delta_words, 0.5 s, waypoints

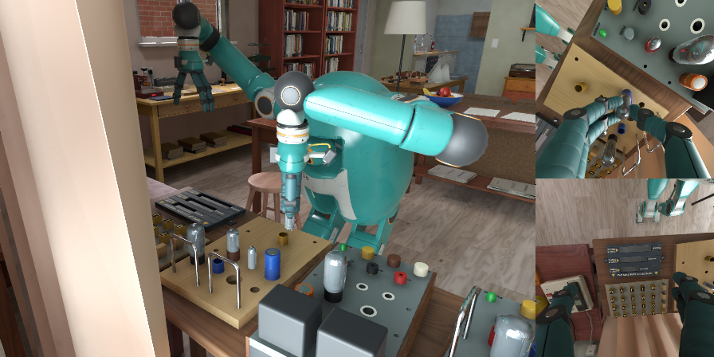R -218 199 1118, 0 100 0, 75 0 -66, 126, tips 0 -75 146, 12 74 147, -12 74 147. L 48 335 701, 0 100 5, -7 5 -100, 6, tips 0 13 144, 12 -10 146, -12 -11 146. Base. Camera 520, 0 36 93, 100 -1 0

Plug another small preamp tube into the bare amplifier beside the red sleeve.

R right 0 tipaway 0 L right 105 down 12 near 65 cw 6 close 6t500471482i500522488m500524488
